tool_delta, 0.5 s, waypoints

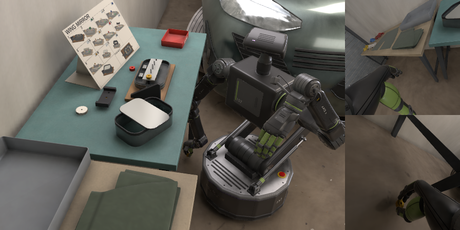R 120 1750 1726, 1 100 1, -56 0 83, 16, tips 15 31 124, 24 62 125, 6 63 125, -10 42 56, -22 42 51. L 326 838 875, 0 100 0, 78 0 63, 96, tips 15 12 123, 21 -106 124, 4 -106 125, -13 -107 122, -28 -104 102. Base. Camera 1791, 1 63 77, 100 -1 0

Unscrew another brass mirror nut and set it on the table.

R528499465500500500485t502522493i498488496m500491496r500500501l500500500 L500500500500500500500 B500500500
